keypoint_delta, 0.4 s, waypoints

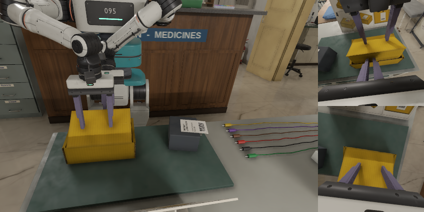R -189 400 515, 1 100 -6, -98 0 -17, 80. L -172 420 610, 12 74 -66, -98 0 -17, 14. Base. Camera 1329, 3 53 85, 100 -5 0

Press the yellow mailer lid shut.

R500523505504501501495500499 L495478530500500499500500499
